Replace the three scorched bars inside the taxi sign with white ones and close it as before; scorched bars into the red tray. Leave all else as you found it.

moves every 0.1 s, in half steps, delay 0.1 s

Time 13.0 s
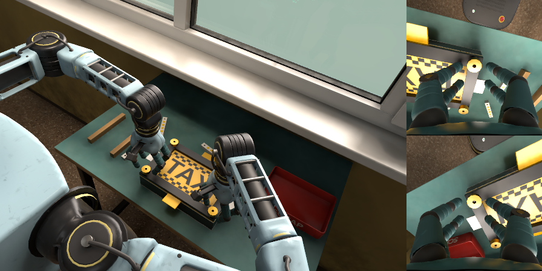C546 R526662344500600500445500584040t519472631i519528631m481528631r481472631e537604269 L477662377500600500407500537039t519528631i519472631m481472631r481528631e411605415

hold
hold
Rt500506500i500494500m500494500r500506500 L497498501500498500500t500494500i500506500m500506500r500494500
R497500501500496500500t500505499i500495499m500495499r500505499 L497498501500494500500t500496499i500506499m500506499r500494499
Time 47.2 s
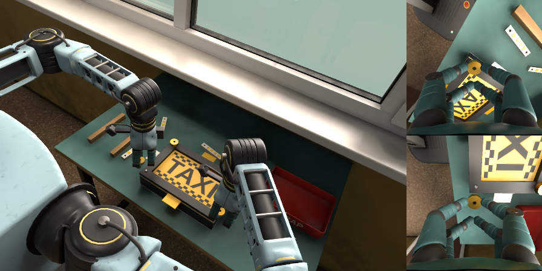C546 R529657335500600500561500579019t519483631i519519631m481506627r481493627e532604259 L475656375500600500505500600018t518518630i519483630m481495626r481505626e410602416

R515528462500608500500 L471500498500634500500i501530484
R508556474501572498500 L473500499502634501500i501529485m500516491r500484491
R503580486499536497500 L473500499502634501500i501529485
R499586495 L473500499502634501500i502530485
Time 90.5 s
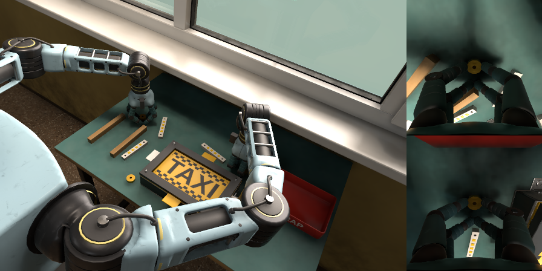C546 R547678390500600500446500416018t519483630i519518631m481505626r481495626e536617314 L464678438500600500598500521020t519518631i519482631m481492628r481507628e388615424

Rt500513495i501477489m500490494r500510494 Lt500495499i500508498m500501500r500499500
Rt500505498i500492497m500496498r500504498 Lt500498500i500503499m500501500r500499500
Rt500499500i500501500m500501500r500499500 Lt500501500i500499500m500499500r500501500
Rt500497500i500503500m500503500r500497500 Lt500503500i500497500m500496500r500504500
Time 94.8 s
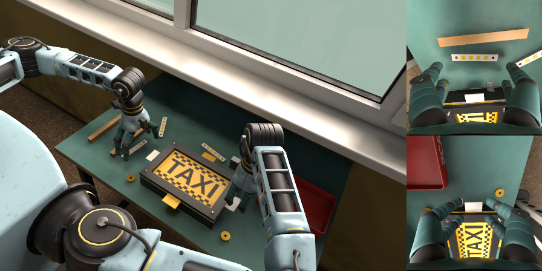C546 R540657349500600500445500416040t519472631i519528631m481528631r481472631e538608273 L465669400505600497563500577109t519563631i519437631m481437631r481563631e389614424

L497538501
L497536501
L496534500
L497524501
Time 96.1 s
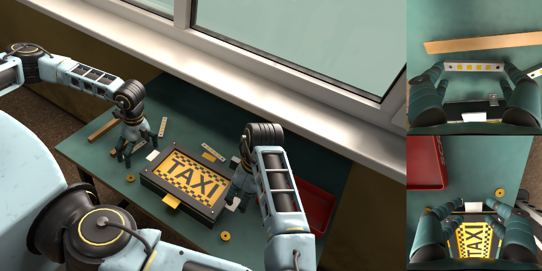C546 R540657349500600500445500416040t519472631i519528631m481528631r481472631e538608273 L465678400505600497563500578099t519557631i519442631m481442631r481558631e389618423

Lt500479502i500532502m500531502r500469502
L498494499t500472501i500541499m500540499r500460499
L498472499t500480501i500532501m500521499r500479499
L497444501t500487501i500522502m500499500r500502500
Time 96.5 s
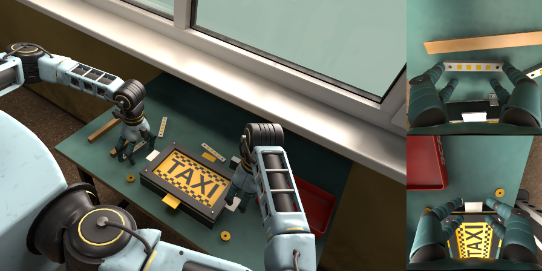C546 R540657349500600500445500416040t519472631i519528631m481528631r481472631e538608273 L465678400505600497563500578094t519554631i519444632m481467634r481532634e389618423

L499414502500504500500t500491501i500516502m500483501r500517501
L501400503500514500500t500494501i500511502m500480501r500520501
L513416510503546499500t500496502i500508502m500483500r500517500
L522444517504580500500t500497501i500506501m500487499r500513499
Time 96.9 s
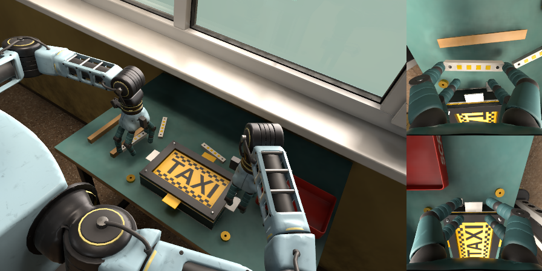C546 R540657349500600500445500416040t519472631i519528631m481528631r481472631e538608273 L465666401505600497565499576095t519555631i519443632m481462634r481538634e389613424

L532472525506610501500t500498501i500504501m500490499r500510499
L536488530506626501500t500496500i500506501m500496499r500504499
L539496533506632501500t500490501i500514502m500507500r500493500
L539498533506634501500t500483501i500526502m500520500r500480500
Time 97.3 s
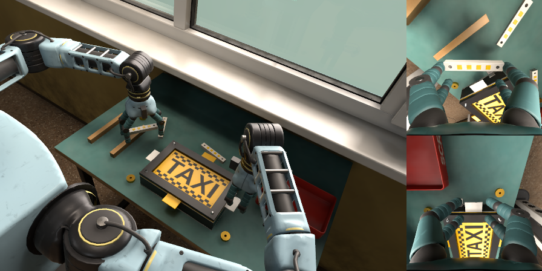C546 R540657349500600500445500416040t519472631i519528631m481528631r481472631e538608273 L470659405502600497596499528096t519556631i519443632m481449633r481551633e394609423

L537500532504636500500t500482501i500529501m500522500r500478500
L537500532504636500500t500488501i500521502m500508500r500492500
L537500532504636500500t500492501i500515502m500494500r500506500
L540500532503634502500t500495501i500511502m500486500r500514500
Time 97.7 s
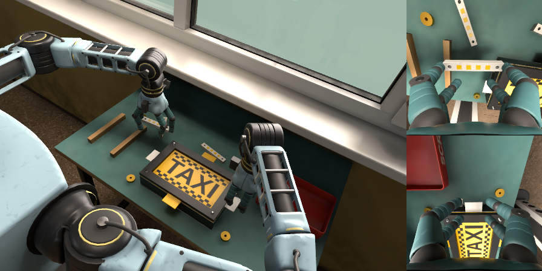C546 R540657349500600500445500416040t519472631i519528631m481528631r481472631e538608273 L477658411499600499586500449094t519554631i519443632m481468633r481532633e402608420

L540500532502634504500t500496501i500508502m500485500r500515500
L540500532501634503500t500497501i500505501m500488499r500512499
L539502533500636504500t500498501i500504501m500491499r500509499
L537510532500632504500i500503501m500494499r500506499
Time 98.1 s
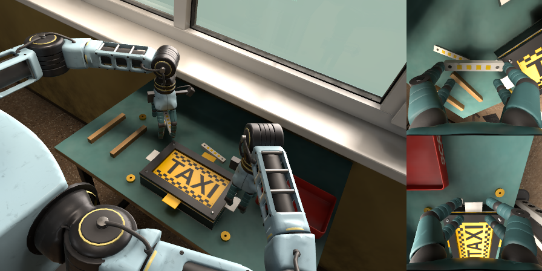C546 R540657349500600500445500416040t519472631i519528631m481528631r481472631e538608273 L485659416497600501521501402096t519555631i519443632m481452633r481548633e409606416

L531534527500610504500t500494501i500509501m500501500r500499500
L521558519501580503500t500489501i500516502m500511501r500489501
L510568510500546500500t500483501i500527502m500522501r500478501
L503560506501522498500t500482501i500528501m500521500r500479500
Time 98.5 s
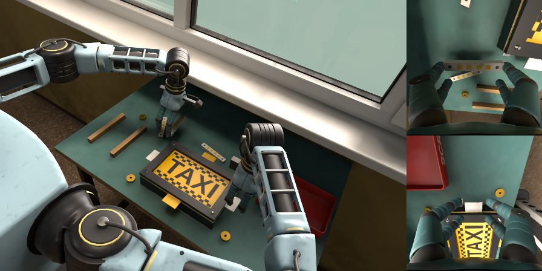C546 R540657349500600500445500416040t519472631i519528631m481528631r481472631e538608273 L490663421494600503454500411095t519555631i519443632m481451633r481549633e417607411

L499540502t500488501i500521502m500506500r500494500
L497522501t500493501i500515502m500493500r500507500
Lt500495501i500510502m500486500r500514500
Lt500497501i500507501m500486499r500514499
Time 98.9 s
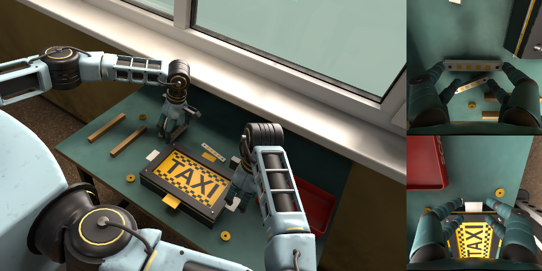C546 R540657349500600500445500416040t519472631i519528631m481528631r481472631e538608273 L491672422495600503445500416095t519554631i519443632m481465634r481535634e418611410

Lt500497501i500505501m500488499r500512499
Lt500498501i500504501m500491499r500509499
Li500503501m500494499r500506499
Re501512503 L497500498t500494501i500509502m500502500r500498500
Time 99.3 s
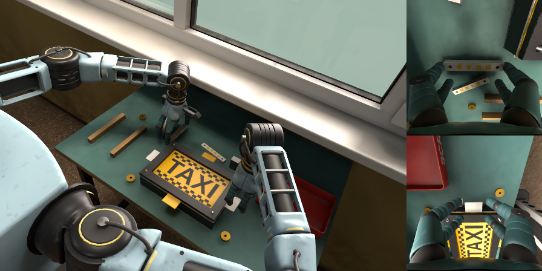C546 R540657349500600500445500416040t519472631i519528631m481528631r481472631e538608273 L491672422495600503445500416097t519556631i519443631m481450633r481550633e418611410

L498510496t500488501i500519502m500513501r500487501
L497520494t500480501i500531501m500526500r500474500
L497522494i500532501m500523500
L496520495t500487501i500523502m500507500r500493500
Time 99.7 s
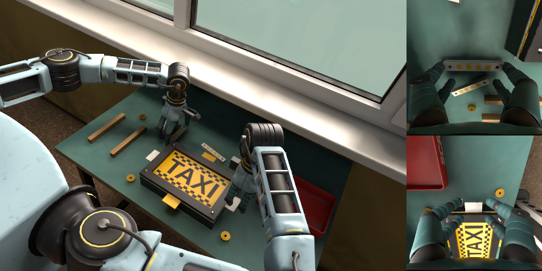C546 R540657349500600500445500416040t519472631i519528631m481528631r481472631e538609273 L491674422495600503446500416094t519554631i519443632m481460634r481540634e418613410

L497516498t500491501i500516502m500491500r500509500
L497512501t500494501i500512502m500484500r500516500
L497508501t500496501i500508502m500484500r500516500
Lt500497501i500506501m500487499r500513499
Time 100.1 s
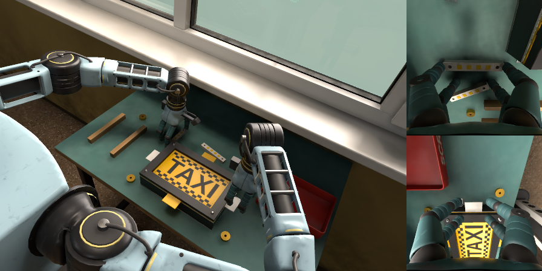C546 R540657349500600500445500416040t519472631i519528631m481528631r481472631e538609273 L491677421495600503446500416095t519555631i519443632m481462634r481538634e418614410

Lt500498501i500504501m500490499r500510499
Lt500497501i500505501m500495499r500505499
Lt500493501i500511502m500503500r500497500
Lm500507501r500493501
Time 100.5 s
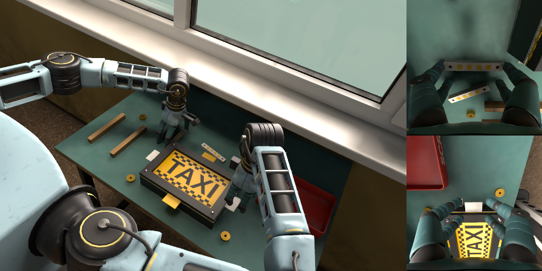C546 R540657349500600500445500416040t519472631i519528631m481528631r481472631e538609273 L491678421495600503446500416097t519556632i519443632m481449633r481551633e418615410

Lt500498500i500504500m500502500r500498500
Lt500502500i500499500m500496500r500504500
Lt500504500i500496500m500492500r500508500
Lt500506500i500495500m500492500r500508500
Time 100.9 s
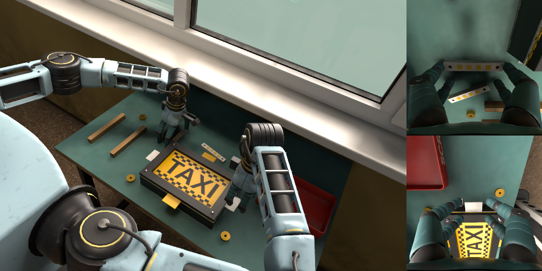C546 R540657349500600500445500416040t519472631i519528631m481528631r481472631e538609273 L491678421495600503446500416097t519556631i519442631m481452633r481548633e418615410

Lm500494500r500507500
Lm500494499r500507499
Lt500501500m500494499r500506499
L498496499m500495498r500505498
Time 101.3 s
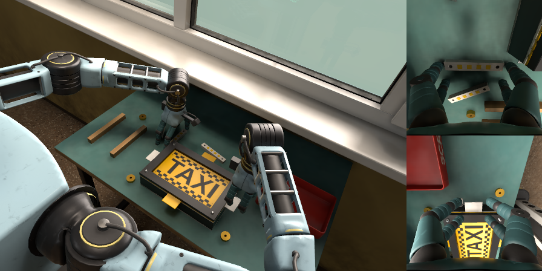C546 R540657349500600500445500416040t519472631i519528631m481528631r481472631e538609273 L491678421495600503446500416108t519562631i519438631m481443633r481557633e418615410

L498480499m500496499
L497464498m500497499r500502499
L496456500
L496458500r500501500
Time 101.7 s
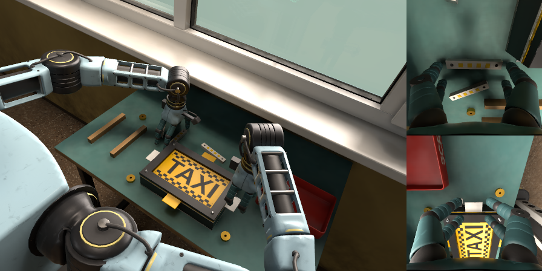C546 R540657349500600500445500416040t519472631i519528631m481528631r481472631e538609273 L491675421495600503446500416109t519563631i519437631m481438632r481562631e418613410

L498472499
L498486499
hold
hold
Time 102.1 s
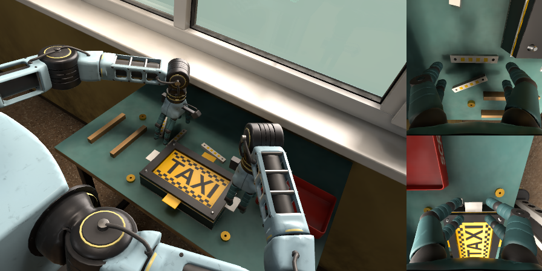C546 R540657349500600500445500416040t519472631i519528631m481528631r481472631e538609273 L491670421495600503446500416109t519563631i519437631m481437632r481563631e417611410

R498514499t500494500i500506500m500506500r500494500 L497470498t500494500i500506500m500505500r500494500
R498530499t500492500i500508500m500508500r500492500 L495444497500494500500t500488500i500512500m500511500r500488500
R498546499 L491434488501468498500t500489500i500511500m500511500
R498556499t500497500 L485446478502436497500t500489499i500511499m500510499r500489499
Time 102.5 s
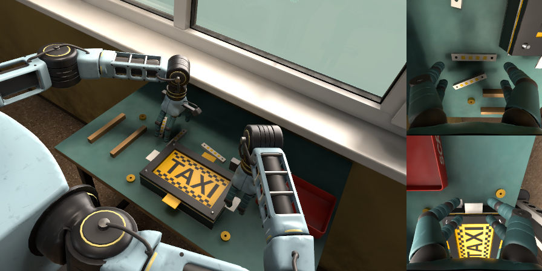C546 R540660349500600500445500416048t519467631i519532631m481532631r481468631e538610273 L491666421495600503446500416097t519556631i519443632m481442632r481558632e417609411

R496556500 L479466468502402497500t500489500i500511500m500510500r500489500
R496550500 L475482463503382495500t500488500i500511500m500510500r500489500
R497530501 L473492459503370495500t500495500i500511500m500511500r500488500
R498514499 L474496457503368495500t500495500i500504500m500510500r500496500
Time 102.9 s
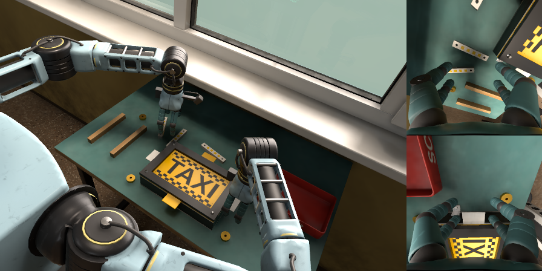C546 R540669349500600500445500416055t519464631i519536631m481536631r481465631e538612273 L488659417496600503494503400069t519542631i519456631m481454632r481544631e414606413

L473498455502366497500t500496500i500505500m500504500r500495500
L473498455502366497500t500499500i500501500m500500499r500499500
L473498455502366497500t500491499i500515498m500513498r500485498
L474498457500366496500t500499500i500501500m500501500r500499500
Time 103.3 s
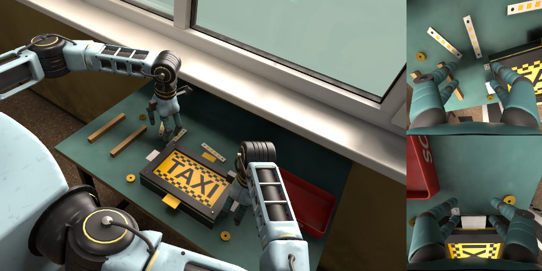C546 R540671349500600500445500416055t519464631i519536631m481536631r481465631e538612273 L484658409497600502568504427058t519537631i519462631m481462631r481538631e409607416

L474498457500366496500i500499500m500500501r500501500
L474498457499366497500m500496500
L474498457499366497500
L474500457499366497500
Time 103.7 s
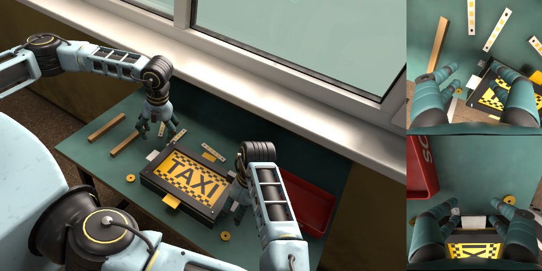C546 R540671349500600500445500416055t519464631i519536631m481536631r481465631e538612273 L480658401499600502600501499054t519536631i519465631m481465631r481535631e406607418

L474508457499370497500
L476520461498380499500
L482540471498414499500
L488556484497452501500
